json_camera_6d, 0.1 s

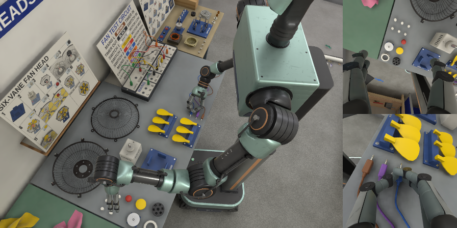R 122 -19 1473, -36 91 20, -92 -31 -23, 0, tips 0 -10 143, 12 -6 140, -12 10 148. L -207 288 972, -4 51 86, 5 -86 51, 126, tips 0 75 145, 12 -74 147, -12 -74 147. Base. Camera 2070, 5 -51 -86
{"right": {"position": [0.122, -0.019, 1.473], "rotation": [0.143, 0.270, -0.952, -0.923, -0.312, -0.227], "gripper": 0.000, "thumb": [0.000, -0.010, 0.143], "index": [0.012, -0.006, 0.140], "middle": [-0.012, 0.010, 0.148]}, "left": {"position": [-0.207, 0.288, 0.972], "rotation": [-0.998, -0.067, -0.011, 0.052, -0.858, 0.512], "gripper": 0.126, "thumb": [0.000, 0.075, 0.145], "index": [0.012, -0.074, 0.147], "middle": [-0.012, -0.074, 0.147]}, "base": [0.000, 0.000, 0.000]}

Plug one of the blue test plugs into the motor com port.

{"right": {"position": [0.121, -0.025, 1.466], "rotation": [0.143, 0.270, -0.952, -0.923, -0.312, -0.227], "gripper": 0.000, "thumb": [0.000, 0.015, 0.129], "index": [0.012, -0.015, 0.134], "middle": [-0.012, -0.023, 0.128]}, "left": {"position": [-0.207, 0.288, 0.972], "rotation": [-0.998, -0.067, -0.010, 0.052, -0.857, 0.512], "gripper": 0.126, "thumb": [0.000, 0.075, 0.145], "index": [0.012, -0.074, 0.147], "middle": [-0.012, -0.074, 0.147]}, "base": [0.000, 0.000, 0.000]}
